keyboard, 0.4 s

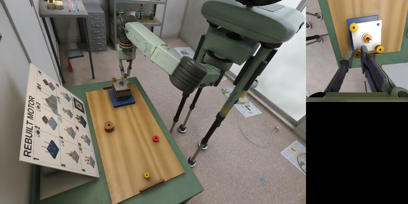R -78 490 703, 0 100 -1, -95 0 -30, 19. Base. Camera 646, 10 69 71, 99 -14 0

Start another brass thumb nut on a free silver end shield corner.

> f10 x6
